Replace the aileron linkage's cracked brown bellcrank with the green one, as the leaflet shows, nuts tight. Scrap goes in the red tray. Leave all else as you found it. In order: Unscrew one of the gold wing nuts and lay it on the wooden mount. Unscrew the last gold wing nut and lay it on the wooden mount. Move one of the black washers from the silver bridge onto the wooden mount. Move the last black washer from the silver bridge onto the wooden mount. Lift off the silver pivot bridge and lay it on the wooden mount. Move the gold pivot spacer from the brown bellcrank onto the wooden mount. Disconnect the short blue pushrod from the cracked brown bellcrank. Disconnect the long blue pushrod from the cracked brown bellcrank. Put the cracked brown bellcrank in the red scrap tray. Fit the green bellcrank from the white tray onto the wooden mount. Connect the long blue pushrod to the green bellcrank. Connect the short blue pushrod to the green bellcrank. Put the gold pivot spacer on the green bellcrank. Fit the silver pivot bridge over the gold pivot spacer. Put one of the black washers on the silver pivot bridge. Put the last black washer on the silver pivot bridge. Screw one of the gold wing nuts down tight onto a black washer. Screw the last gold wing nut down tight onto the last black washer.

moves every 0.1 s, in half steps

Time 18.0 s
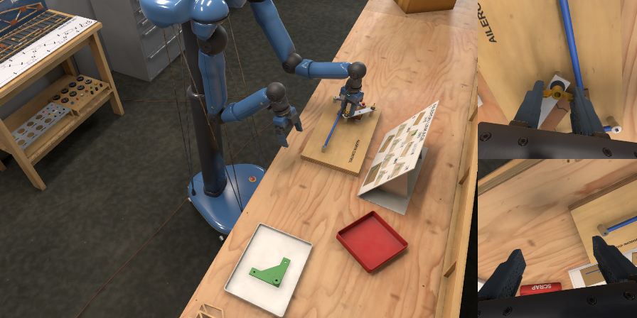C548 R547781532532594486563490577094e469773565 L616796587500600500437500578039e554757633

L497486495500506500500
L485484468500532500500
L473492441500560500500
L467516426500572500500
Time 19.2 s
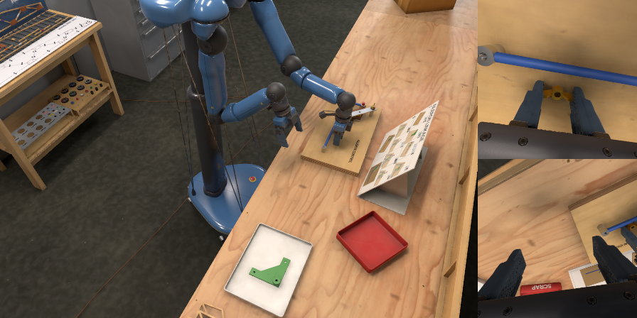C548 R547781532532594486563490577094e469773565 L602811555500600500545500590039e551750617

L501504503500500500513
hold
hold
hold
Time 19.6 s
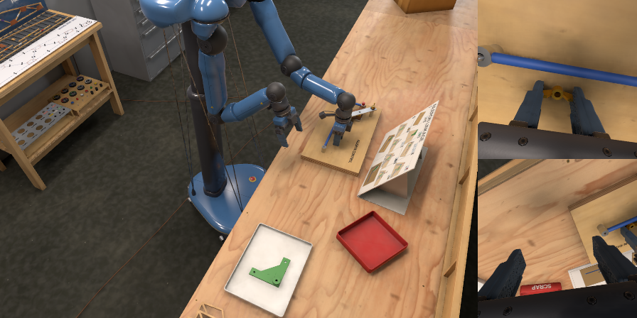C548 R547781532532594486563490577094e469773565 L602812556500600500545500589043e551750617

hold
hold
hold
hold
L498478499
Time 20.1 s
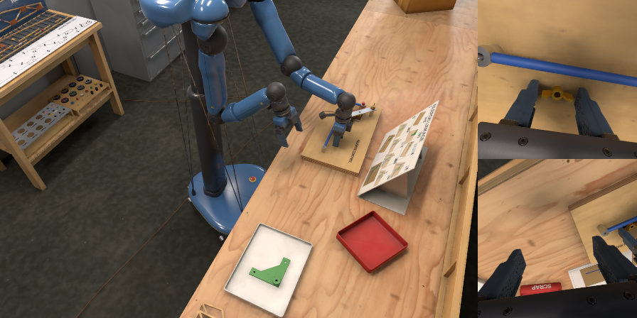C548 R547781532532594486563490577094e469773565 L602811556500600500545500590052e551750617

L503458503500504500496
L523456520500526500500
L545464542500548500500
L560470555500556500500
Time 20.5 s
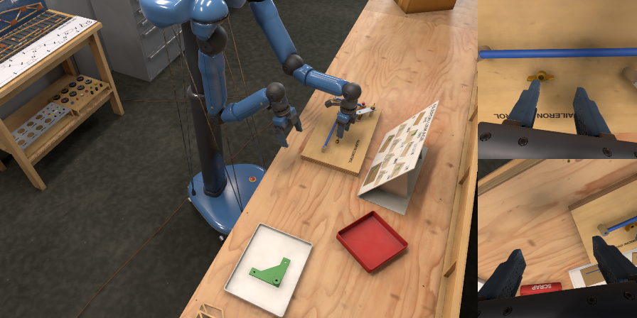C548 R547781531532594486563490577094e469773565 L609802562500600500565500576048e553750619

L565474559502554501500
L566474562502554501500
L566474562500556500500
L567474560500556500500
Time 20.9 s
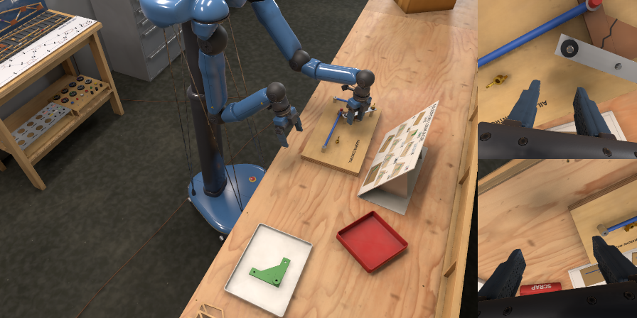C548 R547781532532594486563490577094e469773565 L622797574500600500588500547048e561748624

L564474561500556500500
L566474562501556498500
L566478562501556498500
L567486560500558500500
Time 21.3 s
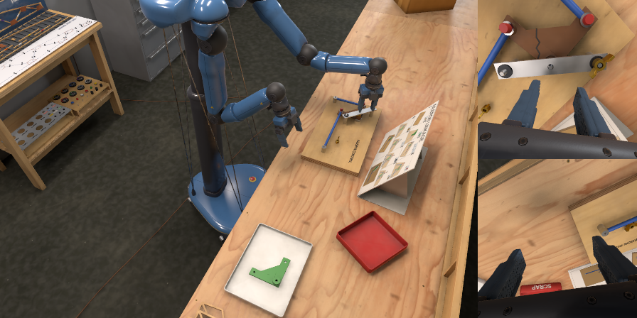C548 R547781532532594486563490577094e469773565 L639792589500600500600500499048e570744629

L563496559500558500500
L551504548501560498500
L539508536501560498500
L519506519501538498500
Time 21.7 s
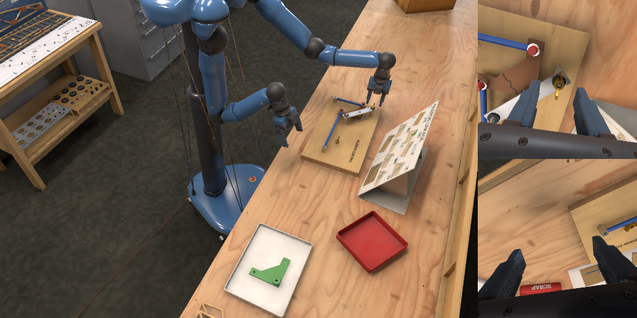C548 R547781532532594486563490577094e469773565 L650793598500600500590500457048e577738633

L505500504
hold
hold
L500520500500498500500
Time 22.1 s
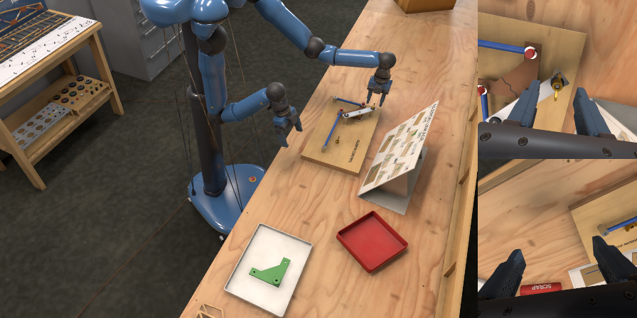C548 R547781532532594486563490577094e469773565 L650793598501600500590499456048e577738633

L500536500
L499528502
L500510500
L500502500
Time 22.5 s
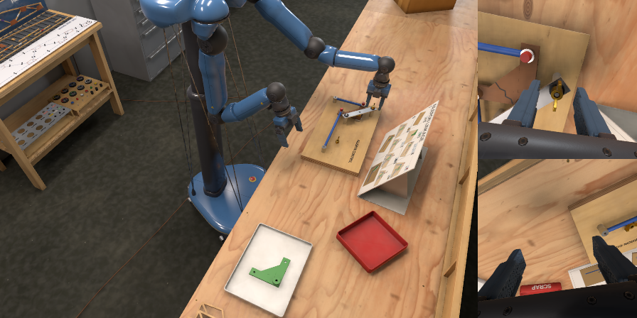C548 R547781532532594486563490577094e469773565 L650798598500600500590500456048e578738633

hold
L498500499502500501460
L498500499502500501460
L500498500500500500460
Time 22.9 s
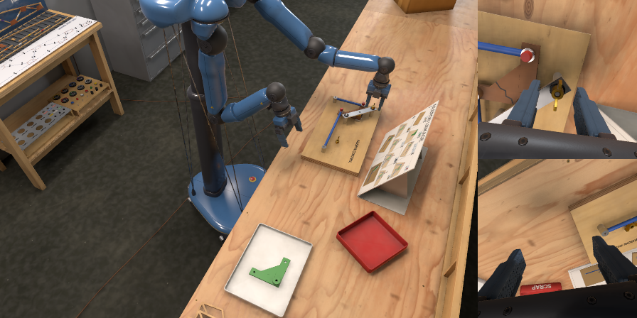C548 R547781532532594486563490577094e469773565 L650798598500600501590500456048e578737632

hold
hold
L499500502500500500468
hold
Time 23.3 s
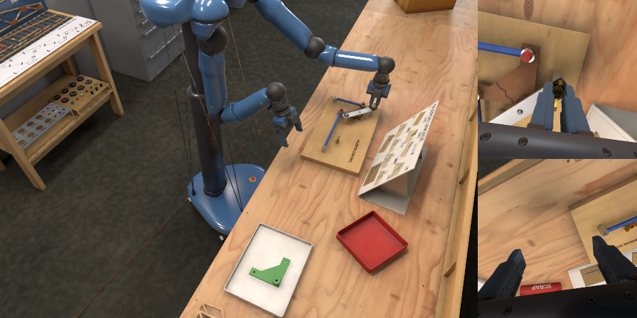C548 R547781532532594486563490577094e469773565 L650798598500600500590500456015e578737633

L500500500
hold
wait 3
L500500500500450500500
L500500500500402500500
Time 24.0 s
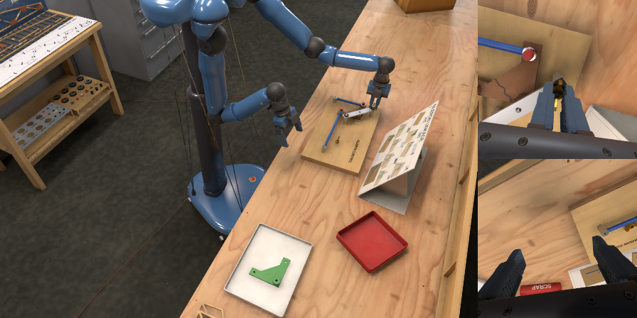C548 R547781532532594486563490577094e469773565 L650798598500600500596500471015e578737633

L500500500500388500500
L500500500500388500500
L500500500500388500500
L500500500500386500500
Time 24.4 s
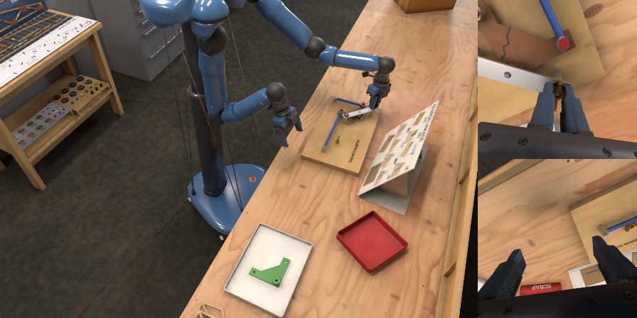C548 R547781532532594486563490577094e469773565 L650798598500600500584500554015e578737633

L498500499500386500500
L498500499500394500533
L498500499500436500500
L498500499500478500500
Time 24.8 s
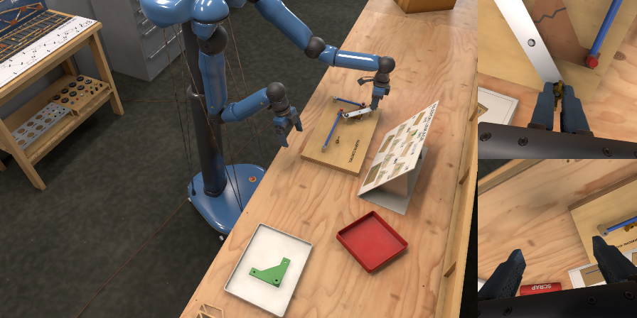C548 R547781532532594486563490577094e469773565 L650798598500600500529500596015e578737633

hold
hold
hold
L496498499500502500500
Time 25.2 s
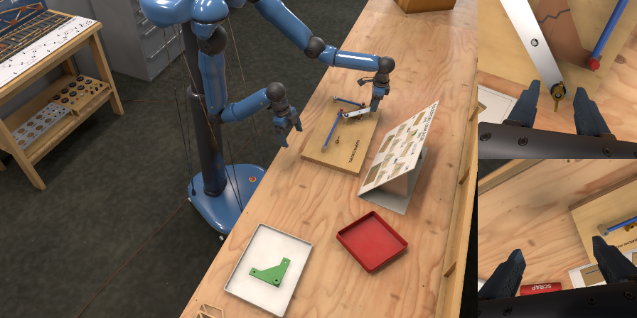C548 R547781532532594486563490577094e469773565 L650798598500600500527500596048e578737633

L472490495500508500500
L449484489500516500500
L449488481500518500500
L463494473500520500500
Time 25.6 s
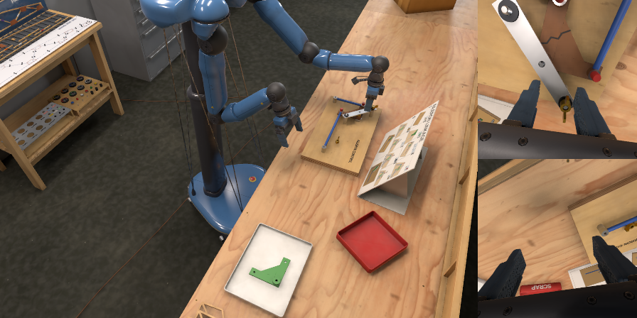C548 R547781532532594486563490577094e469773565 L641796596500600500536500593048e571745633

L488498465500520500500
L509500459500518500500
L531500462500518500500
L544498468500518500500
